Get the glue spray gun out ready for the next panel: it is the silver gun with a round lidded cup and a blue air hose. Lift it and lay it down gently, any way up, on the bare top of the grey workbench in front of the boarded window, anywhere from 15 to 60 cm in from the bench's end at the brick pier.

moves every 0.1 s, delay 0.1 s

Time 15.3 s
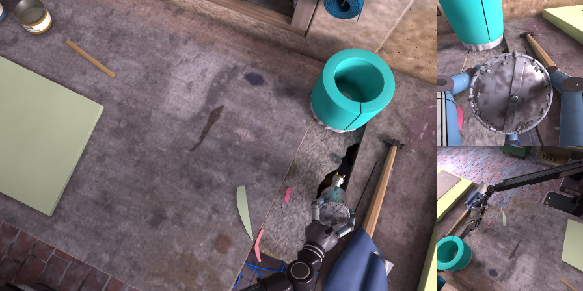C571 R584771297552535578559551438076t500454646i537524646m459527646e528748240

R499464499e499471498
R499464499e500471498
R499465499e500471499
R499464499i469482488m535484489e500471499
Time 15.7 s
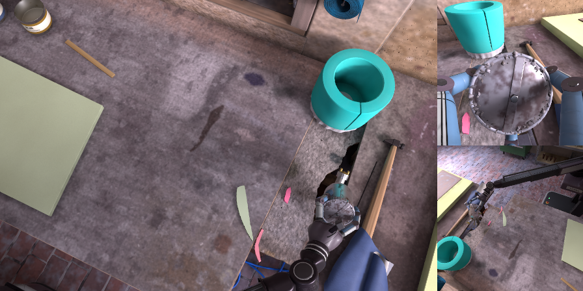C571 R584761297552534578560551438076t500454646i537524646m459527646e528738240

R499465499e500471499
R499464499e500471499
R499464500e500471499
R499464500e500471499
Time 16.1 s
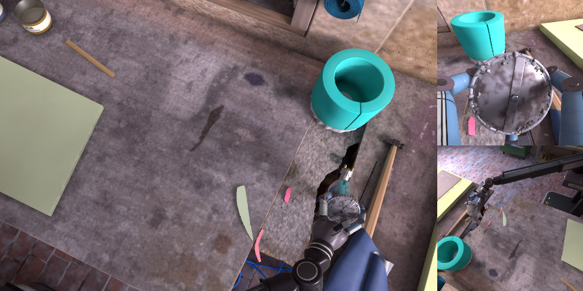C571 R584751297552534578560551438076t500455646i537524647m459527646e528728240

R499464500e500471499
R499465499e500471499
R499464499e500471499
R499465499e500471499
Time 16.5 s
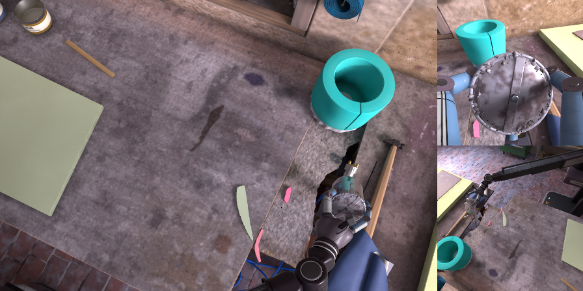C571 R584741297552534578560551438076t500455646i537524647m459527646e528718240

R499466499e500471499
R499470499e501471500
R499477500e501477500
R499485500e501485501
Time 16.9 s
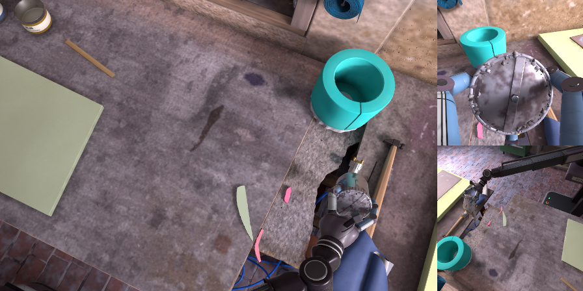C571 R584731297552535578559551438076t500455646i537524647m459527646e528709240

Re501494500
Rt500518497i468483488m536484489
hold
Rm535484490
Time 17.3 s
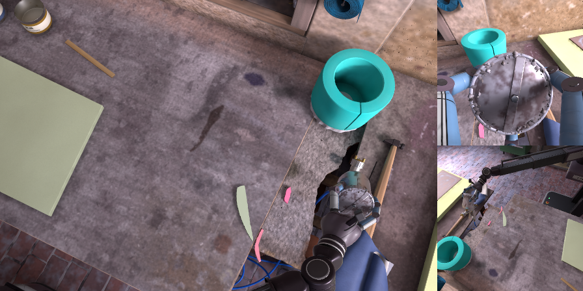C571 R584730297552535578559551438076t500455646i537525647m459528646e528708240

hold
hold
R491491508503499497500
R482487517503498494500
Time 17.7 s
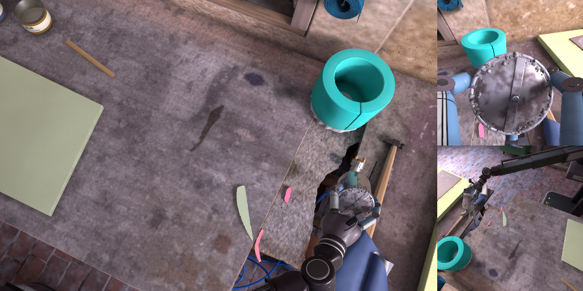C571 R584729298552535578559551438076t500455646i537525647m459528646e528708240

R469482529504497490500
R460479536504497488500
R454476538505497486500
R451475537505497486500
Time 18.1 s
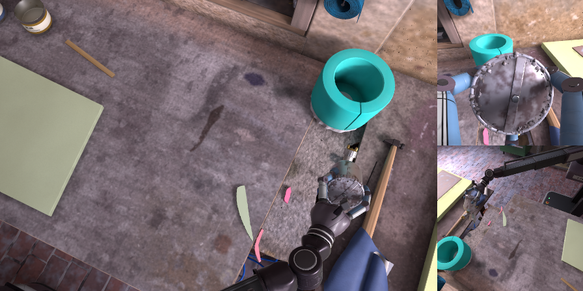C571 R574725307552528580566546441076t500455646i537525647m459528646e517708248

R449474534506496486500
R447474533506496486500
R445473530506495486500t500516497i465484487m533480490
R443473529507495486500
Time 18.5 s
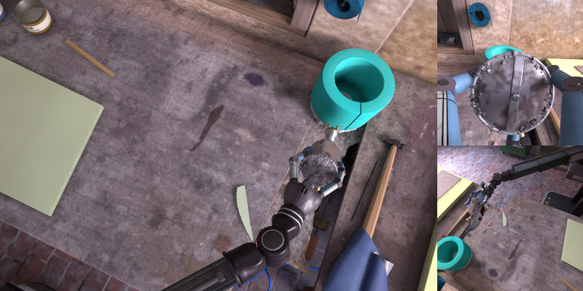C571 R556718320553517583575535444077t500456646i539525647m461532646e501708256

R442473526507495487500
R442473524507495487500i465485487m532478491
R441473521507495487500
R440474519507495487500t501515497i463484486m532477491
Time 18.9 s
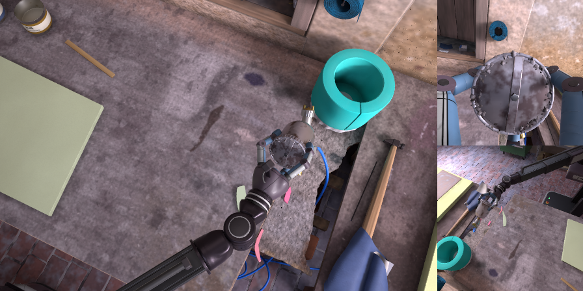C571 R537712328552506585582525449077t500456646i537526647m460532645e484708262

R439474516507494487500t501515497i462483485
R438475514506494487500
R438475511506494487500t501515497i465484486
R437475509506495487500
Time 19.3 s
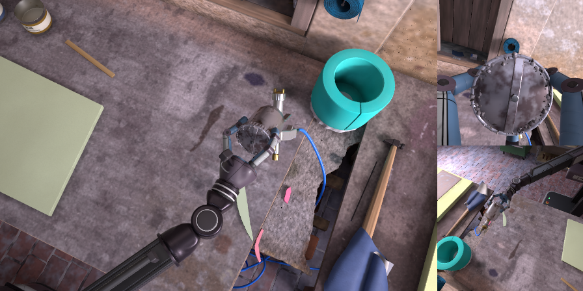C571 R516706333548496588587515453077t500456646i535527647m457531645e466708264

R437475507507494487500
R437475506507494487500
R437476504507494487500i466482485m536480491
R436477502506495488500
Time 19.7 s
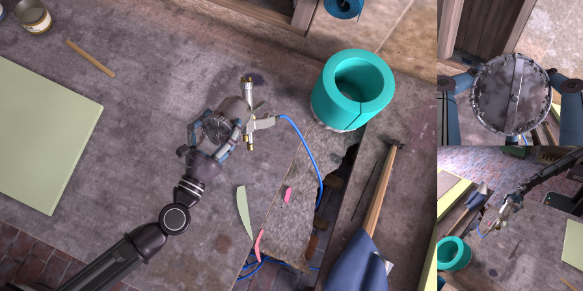C571 R498701335544488589590506456077t500456646i534527647m456530645e449708264

R436478500506495488500
R438479498506495488500
R447481498506495489500
R458483497505495491500
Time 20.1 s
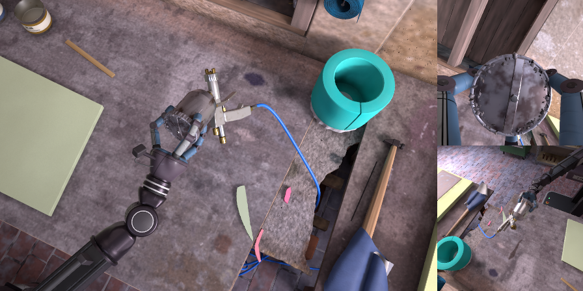C571 R477696335539481590591496459077t500455646i533527647m456529645e433708262

R475487498i469481485m538483491
R488489499
hold
R499492501
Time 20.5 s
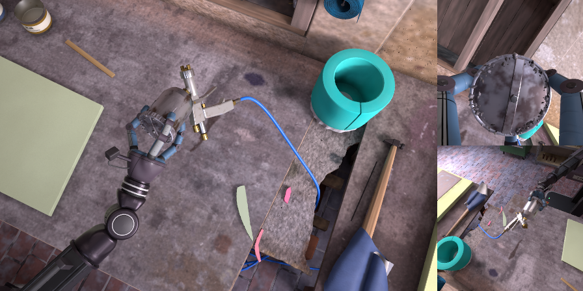C571 R469694335537477590592492461077t500455646i533527647m455528645e428708261

Ri470481486m539484491
hold
R499492500
hold
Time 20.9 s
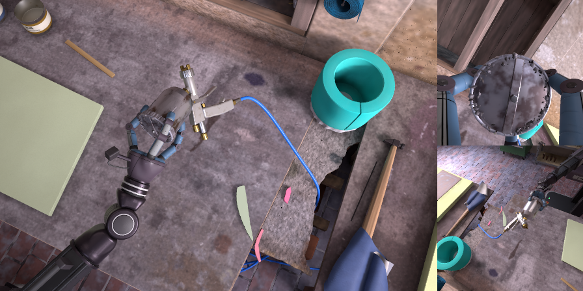C571 R469694335537477590592492461077t500455646i533527647m456529645e428708261

Ri471481487m539484491
R499493500
R499496500
R499501500e504507501
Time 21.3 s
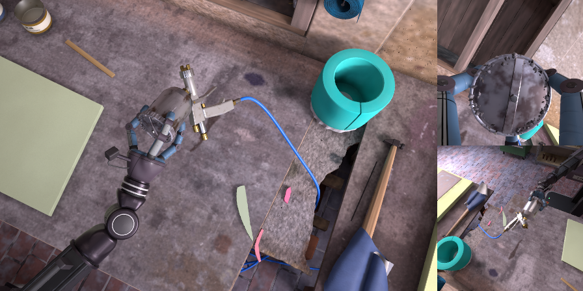C571 R469694335536477590592492461077t500455646i533526647m456530645e428708261

R499507500e504513501
R500513500e504519501
R500518500i470480486m539484491e504524501
R500523500e504527500
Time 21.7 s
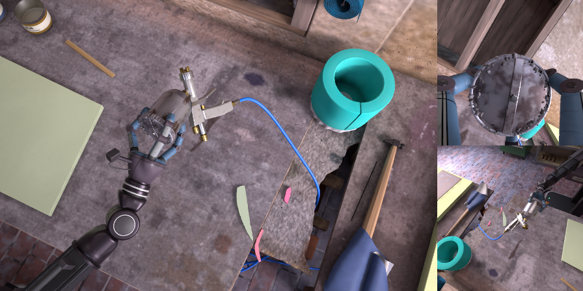C571 R468699335536477591592492462077t500455646i533526647m457530645e429714261

R500528500e503529500
R500531499503499498500t500517497i469480485e502529499
R500531499e502529499
R500529499504499497500e502529500
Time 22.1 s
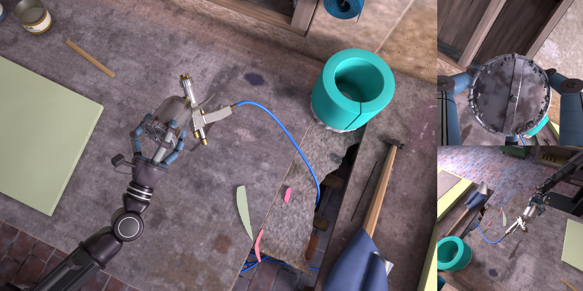C571 R468709335535478591592492462077t500455646i533526647m457530645e429724261

R500527500e502529500
R500528500e501529500
R500528500e501529500
R499529499i471480486m539484490e500529500
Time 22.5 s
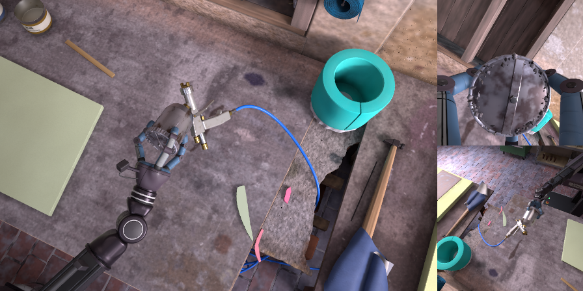C571 R468719335535478591592492463077t500454646i532526646m457530646e429734261

R500528499e500529500
R500529499e500529500
R500528500e500529501
R500529500e500529501
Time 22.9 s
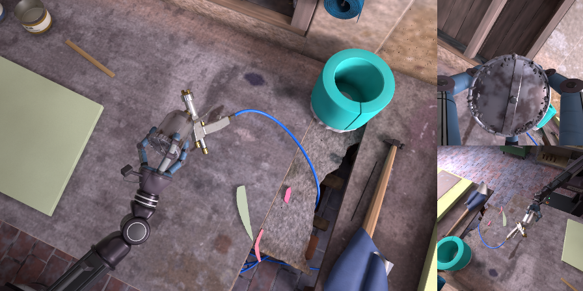C571 R469729335535478591592492463076t500454646i532526646m458530646e429744261

R499528500e500529501
R500528499e500529500
R500527499t500519496i472480486e500529500
R500528499e500529500
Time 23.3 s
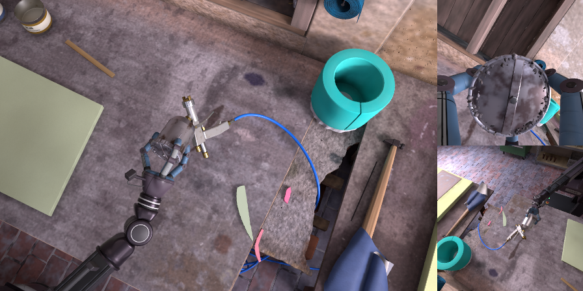C571 R468739335535478591593492463076t500454646i532525646m458530646e429754261

R500528500e500529501
R499528500e500529501
R500529500e500529501
R500528500e500529500
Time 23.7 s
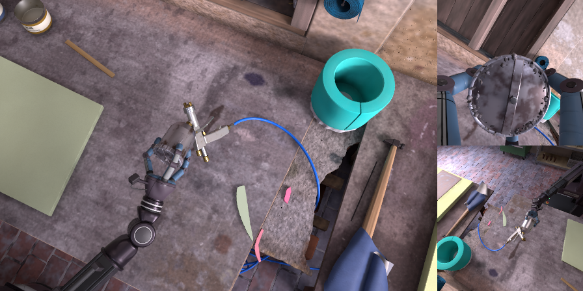C571 R468749335535478591592492463076t500454646i533525646m458530646e429764261

R500529499t499519496m538482489e500529500
R500527499e500529500
R500525499e500529501
R500521500e500527502
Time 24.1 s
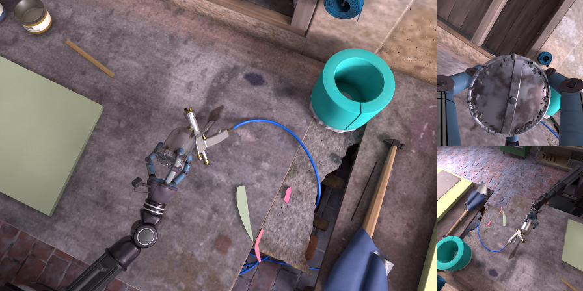C571 R468759335534478591592491463076t500453646i533524646m459530646e429774261

R500516500503500498500
R500510500i471482487m536481489
hold
Rt499521496m534479489
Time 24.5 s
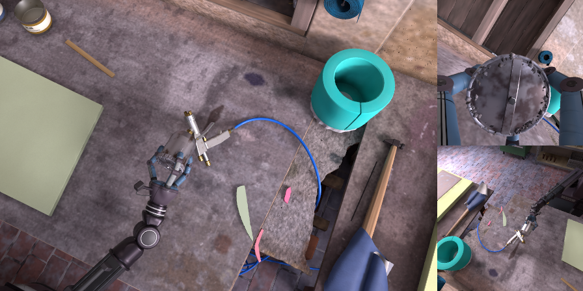C571 R468764335534475591592491463075t500453646i534523646m461530646e429780261

hold
hold
R499505504497501499500t499521496i470484487m533478489
R498511507494501498500
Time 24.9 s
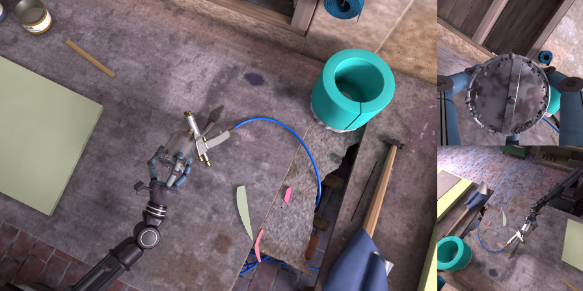C571 R468764335534475591592490463075t500452646i534522646m461530646e429779261

R495517511489502495500
R494521513487502493500m532478489
R492523515485502491500t499522496i471485488m530477490
R492523516485502490500
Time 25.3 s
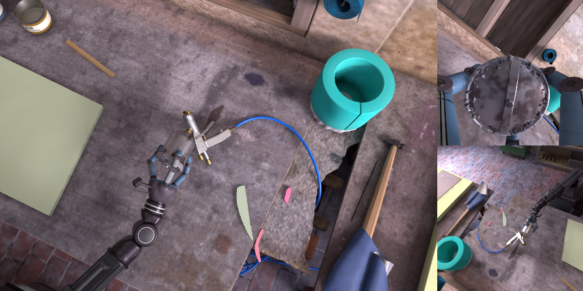C571 R467769338535484592590480462074t500451646i533522645m463529646e427779264

R491523515484502490500
R491523515484501490500t499524496i473484489m527477490
R490522514484500490500
R490522514485500490500i474484489m526476490
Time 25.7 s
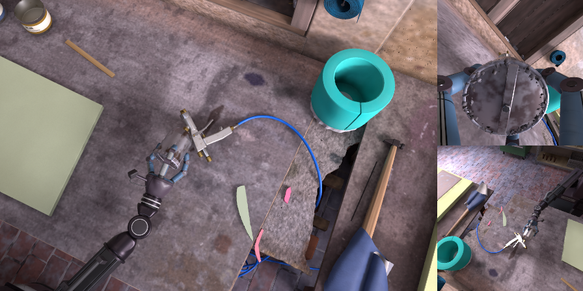C571 R463776343536495593585461465073t500451646i533522645m465528646e424779267

R490523514485500489500
R490522513485499490500m523474490
R492520511487499492500
R493516508490499495500
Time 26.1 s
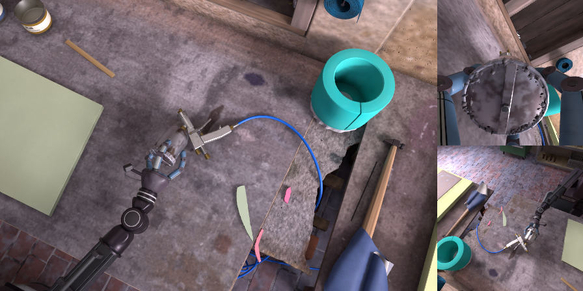C571 R460783347536505593578443472073t500450646i534521645m466528646e421780271

R496511505493499498500i472485490m521472490
hold
hold
Ri473486490m520471490
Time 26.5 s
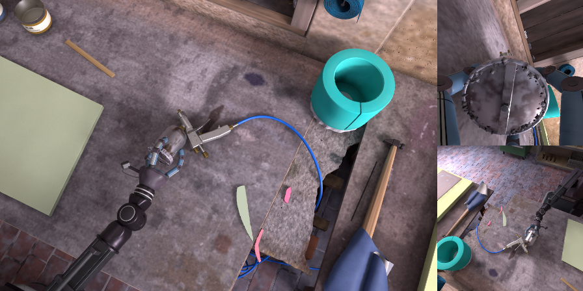C571 R459785349537508592574437476073t500450646i535521645m466528646e420780272

hold
Rm519470490
R500505500498499506500t500513499i486493497m512485497
R499506500498499508500t500501500i499500500m501500500
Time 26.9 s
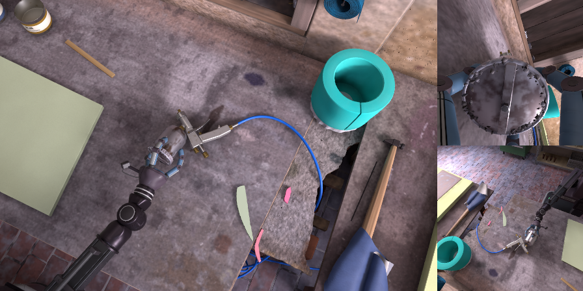C571 R459785349537509592574437476074t500450646i535521645m466528646e420780272

R499506500499499509500t500499500i500501500m499501500
R498505499500499508500t500499500i500501500m498500500
R499504498500499507500t500499500i501501500m498499500
R498502497501500506500t500499500i502501500m498499500
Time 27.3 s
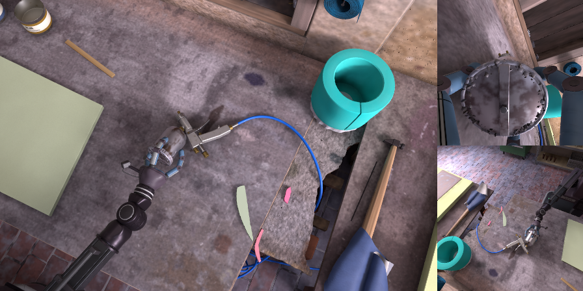C571 R458786349536512593578442477080t500446646i536523645m464531646e420779272

R498502497501500505500t500494500i511505501m490501500
R498502498501500505500t500486500i516508501m483502500
R498502497501500505500t500482500i519510501m477504499
R498501496501500505500t500489500i514507500m480504498
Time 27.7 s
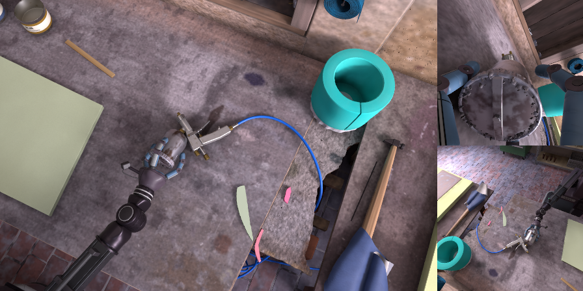C571 R457787348535513593582448476109t500434647i550530647m447534646e420779271

R497501492t500498500i508504500m492501500
R496500488t500503500m501499501
R495500482m505498501
R494500476
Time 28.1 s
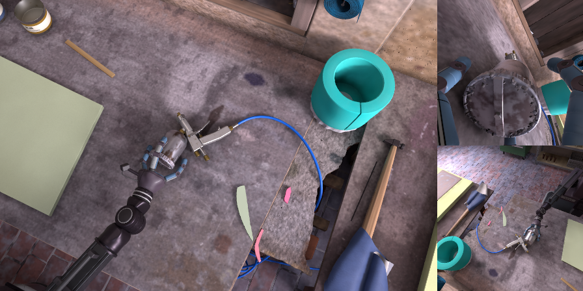C571 R456787344535513593583450476121t500432647i558534647m440535646e418779268

R493500472
R491500470
R491500470
R491500472
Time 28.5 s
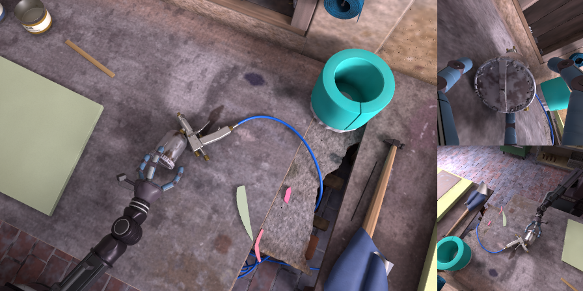C571 R453787335535513593583450476119t500432646i558534647m441534646e415779259

R492500477
R493500483
R496500489
hold
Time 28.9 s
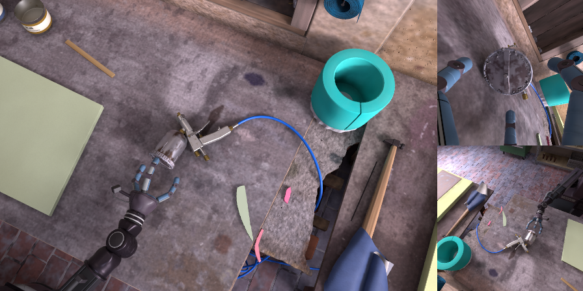C571 R451787328535513593583450476119t500432646i558534647m441534646e412779253

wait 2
R500499500
R500495500e499495500
R500488500e499488500
R499479500e499480500
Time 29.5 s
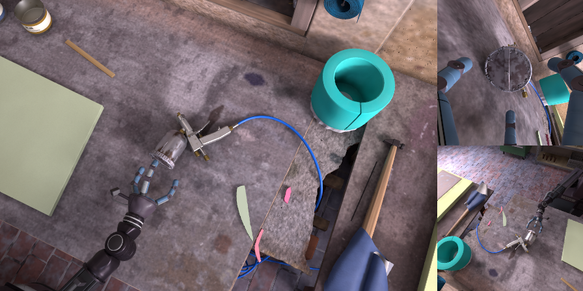C571 R451786327535513593583450476119t500432646i558534647m441534646e412778252

R499470500e499474500
R500465500e499472500
R500465500e500471500
R500466500e500471500
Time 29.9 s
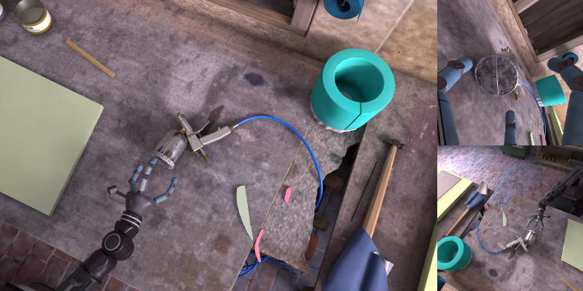C571 R451778328535512593583450475119t500432646i558534647m441534646e412769252

R500467500e500471500
R500468500e500471500
R500471500e500471500
R500476500e500472500
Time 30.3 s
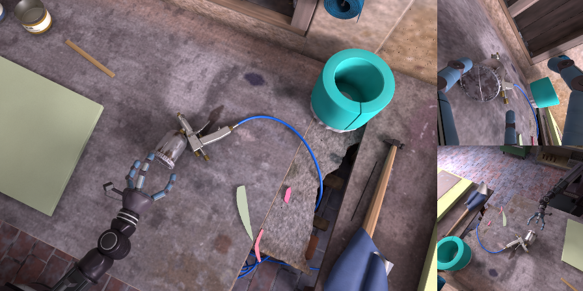C571 R451767328535512593583450475119t500432646i558534647m441534646e412759252

R500485500e500481500
hold
hold
hold
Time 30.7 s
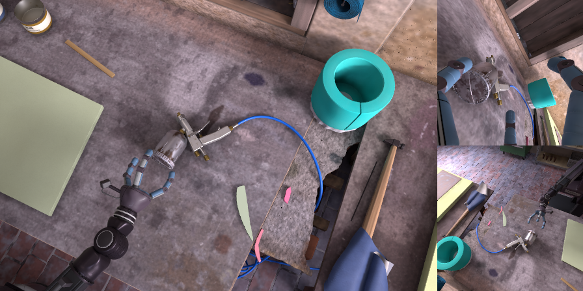C571 R451762328535514593583450476119t500432646i558534647m441534646e412754252

hold
hold
hold
hold
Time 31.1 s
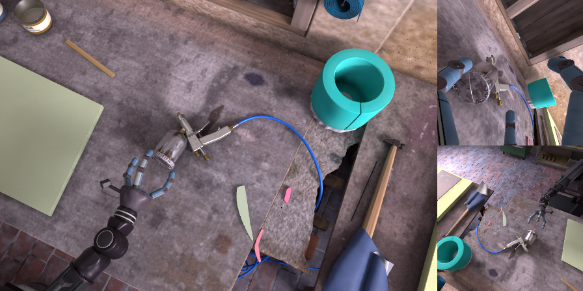C571 R451762328535513593583450476119t500432646i558534647m441534646e412754252

hold
hold
hold
